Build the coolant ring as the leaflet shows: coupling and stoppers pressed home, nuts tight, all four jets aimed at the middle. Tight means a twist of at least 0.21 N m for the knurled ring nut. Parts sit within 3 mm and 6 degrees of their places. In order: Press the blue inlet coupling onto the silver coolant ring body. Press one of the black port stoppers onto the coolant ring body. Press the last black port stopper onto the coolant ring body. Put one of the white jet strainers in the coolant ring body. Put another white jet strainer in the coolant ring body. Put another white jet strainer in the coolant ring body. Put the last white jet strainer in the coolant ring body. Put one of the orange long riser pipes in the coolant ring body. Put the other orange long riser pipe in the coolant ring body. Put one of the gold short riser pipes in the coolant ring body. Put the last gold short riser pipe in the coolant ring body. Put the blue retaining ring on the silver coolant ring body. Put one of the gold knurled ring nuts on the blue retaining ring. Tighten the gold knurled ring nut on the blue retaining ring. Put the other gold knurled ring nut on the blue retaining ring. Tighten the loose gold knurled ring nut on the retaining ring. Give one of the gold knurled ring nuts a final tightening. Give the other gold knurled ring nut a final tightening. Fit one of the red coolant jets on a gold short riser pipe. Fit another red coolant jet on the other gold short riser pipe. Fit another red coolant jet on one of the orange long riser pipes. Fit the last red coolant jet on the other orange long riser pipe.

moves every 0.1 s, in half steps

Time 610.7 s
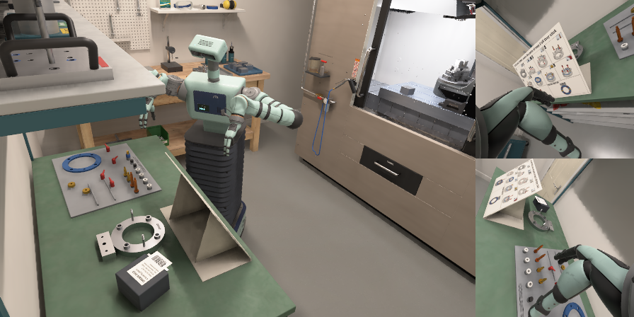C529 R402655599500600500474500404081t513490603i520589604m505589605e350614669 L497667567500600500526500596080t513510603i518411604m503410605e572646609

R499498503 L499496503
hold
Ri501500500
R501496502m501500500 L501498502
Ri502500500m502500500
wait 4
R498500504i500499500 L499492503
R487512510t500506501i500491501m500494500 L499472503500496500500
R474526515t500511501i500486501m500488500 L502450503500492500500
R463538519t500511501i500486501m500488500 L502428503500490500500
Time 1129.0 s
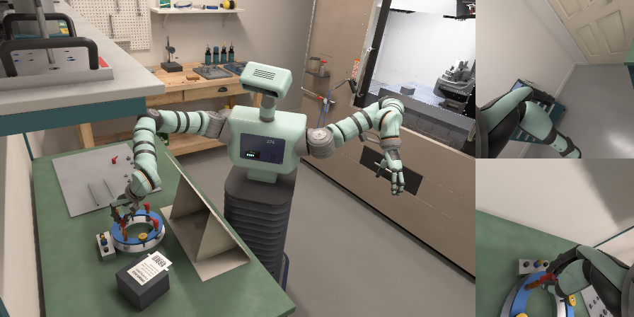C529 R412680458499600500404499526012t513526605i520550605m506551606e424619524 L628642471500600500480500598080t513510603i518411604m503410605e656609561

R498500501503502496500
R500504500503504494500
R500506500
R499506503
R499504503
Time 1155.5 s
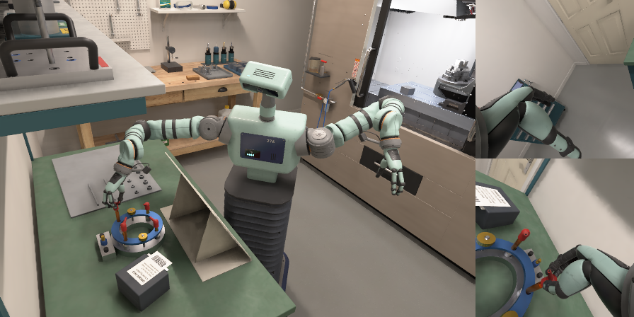C529 R399682481498600496444495417010t512527604i520547605m505552605e401654574 L628642471500600500480500598080t513510603i518411604m503410605e656608561

hold
hold
hold
hold
hold
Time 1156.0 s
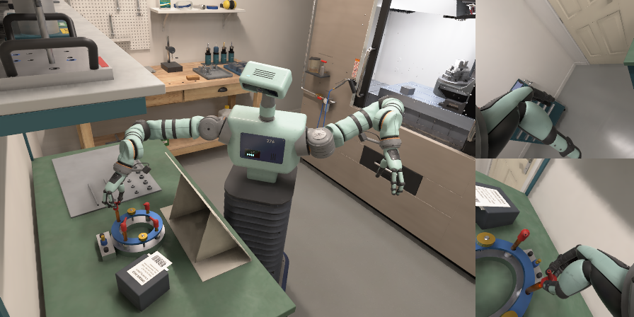C529 R399682481498600496444495417010t512527604i520547605m505552605e401653574 L627642472500600500480500598080t513510603i518411604m503410605e656608561

Rt500512496
hold
hold
hold
R501490502
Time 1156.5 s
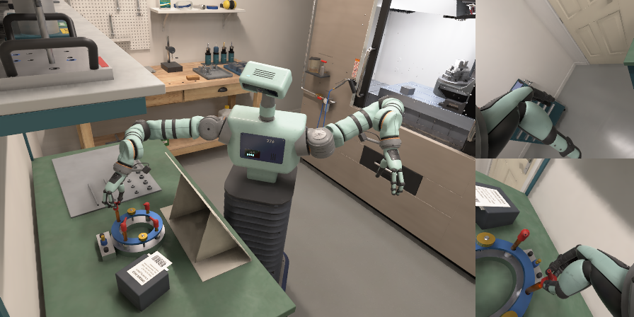C529 R399682481498600496444495417010t512527604i520547605m505552605e401653574 L627642472500600500480500598080t513510603i518411604m503410605e656608561

R501484502
hold
R501494502
hold
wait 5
R501500502499502503500
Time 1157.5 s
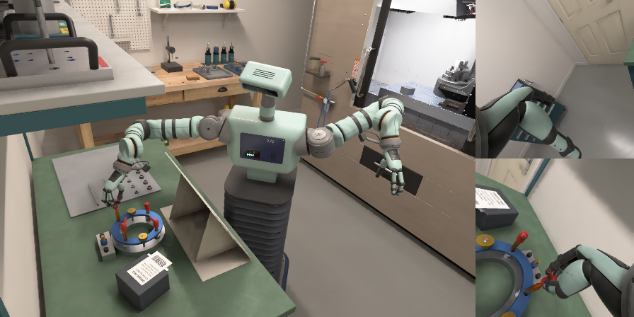C529 R399680481498600496444495417010t512527604i520547605m505552605e401652574 L627642472500600500480500598080t513510603i518411604m503410605e656608561

R502502504498502505500
R502502504497502506500
R501502502
R501506502
R499506503
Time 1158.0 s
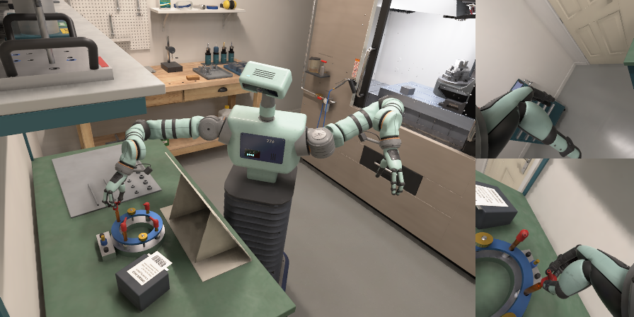C529 R399682481494600494443492418010t512527604i520547605m505552605e401653575 L627642472500600500480500598080t513510603i518411604m503410605e656608561

R499506503
R501508502
R501512502
R499496503t500510497i499497499m500490496
hold
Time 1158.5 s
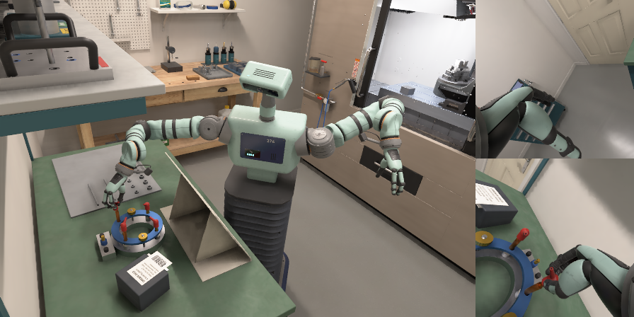C529 R399682481494600494443492418009t513528603i520547605m504553605e401654575 L628642472500600500480500598080t513510603i518411604m503410605e656608561

Rm500488495
hold
hold
hold
hold
